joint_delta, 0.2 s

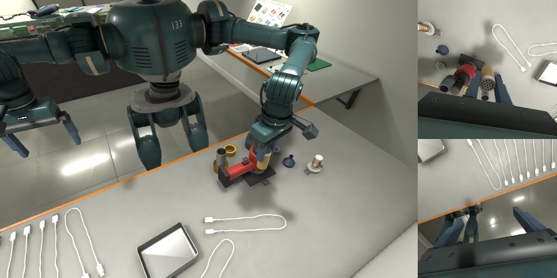R joints 126 83 -113 126 -79 98 -137, 332 -347 268, 0 0 -100, 0 -100 0, 110. L joints 92 36 -91 86 -88 91 -115, 517 180 208, -1 0 -100, 26 -96 -1, 29. Torso joints 429. Base. Camera 824 -105 642, -67 26 -69, 37 93 -1

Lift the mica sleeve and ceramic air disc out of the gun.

R500500500500501500500500 L454467482454462450488496 B500500500
